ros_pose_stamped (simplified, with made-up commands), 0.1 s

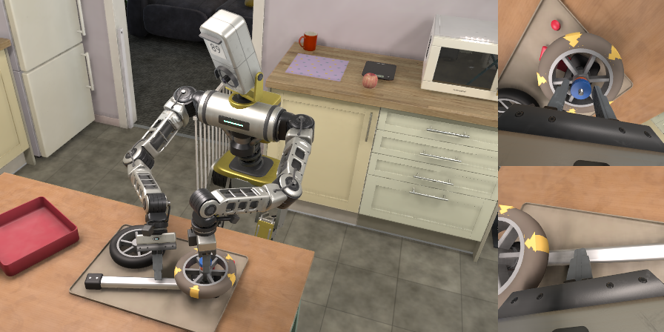R 636 22 46, 55 35 -76, 54 -84 0, 0. L 583 149 115, 0 0 -100, 80 60 0, 44. Base. Camera 1440 645 1118, -76 -33 -56, -42 91 4
right_pose: {position: {x: 0.6359, y: 0.0222, z: 0.0460}, orientation: {x: -0.901, y: -0.262, z: -0.332, w: 0.096}}
right_gripper: {position: 0.0000}
left_pose: {position: {x: 0.5832, y: 0.1493, z: 0.1146}, orientation: {x: 0.450, y: 0.893, z: 0.000, w: 0.002}}
left_gripper: {position: 0.0439}
base: {forward: 0.0000, left: 0.0000, turn_left: 0.000}

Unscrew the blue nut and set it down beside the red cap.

right_pose: {position: {x: 0.6358, y: 0.0217, z: 0.0329}, orientation: {x: -0.905, y: -0.262, z: -0.321, w: 0.094}}
left_pose: {position: {x: 0.5848, y: 0.1496, z: 0.1132}, orientation: {x: 0.448, y: 0.894, z: 0.000, w: 0.001}}
left_gripper: {position: 0.0446}
